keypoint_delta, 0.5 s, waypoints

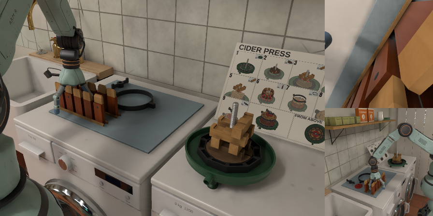R -332 482 934, -7 99 -10, 56 12 82, 115, tips 0 -71 146, 55 30 149, -55 30 149. Base. Camera 523, 1 46 89, 100 -1 0

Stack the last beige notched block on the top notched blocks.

R508363497506501514494498485t500499500i493498501m508498501
